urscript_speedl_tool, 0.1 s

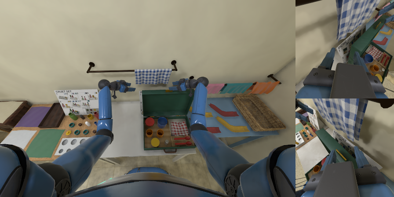R 202 568 581, -69 58 45, 54 0 84, 60. L -133 572 573, 65 57 50, 61 0 -79, 60. Base. Head 0 50. Camera 982, 0 78 62, 100 0 0

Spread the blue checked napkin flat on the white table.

speedl(in_tool([0.013, 0.011, 0.023, 0.00, 0.00, 0.00]), a=5) # right
rq_move(93) # right
speedl(in_tool([0.007, -0.013, 0.029, 0.00, 0.00, 0.00]), a=5) # left
rq_move(92) # left
set_base([0.000, 0.000, 0.00])
set_head([0.00, 0.00])
